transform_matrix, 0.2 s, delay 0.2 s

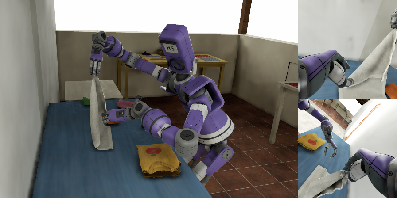R 556 -162 1192, 14 6 -99, 17 98 9, 0, tips 17 41 123, 23 56 125, 4 56 126, -13 50 122. L 501 30 991, 15 -76 -64, -99 -8 -13, 32, tips 15 -23 125, 21 -70 125, 4 -71 125, -13 -71 122. Base. Camera 689 1336 1560, -27 -91 -32, -96 27 5
right matrix: -0.975 0.171 0.142 0.556 0.181 0.981 0.062 -0.162 -0.129 0.086 -0.988 1.192; gripper: 0.000; thumb: 0.017 0.041 0.123; index: 0.023 0.056 0.125; middle: 0.004 0.056 0.126; ring: -0.013 0.050 0.122
left matrix: -0.052 -0.988 0.147 0.501 -0.649 -0.079 -0.757 0.030 0.759 -0.135 -0.637 0.991; gripper: 0.032; thumb: 0.015 -0.023 0.125; index: 0.021 -0.070 0.125; middle: 0.004 -0.071 0.125; ring: -0.013 -0.071 0.122
base: 0.000 0.000 0.000

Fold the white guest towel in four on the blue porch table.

right matrix: -0.975 0.172 0.142 0.556 0.182 0.981 0.062 -0.162 -0.129 0.087 -0.988 1.191; thumb: 0.019 0.068 0.110; index: 0.019 0.039 0.118; middle: 0.005 0.046 0.121
left matrix: -0.052 -0.988 0.148 0.501 -0.649 -0.079 -0.757 0.030 0.759 -0.135 -0.637 0.991; index: 0.021 -0.070 0.126; ring: -0.013 -0.072 0.122
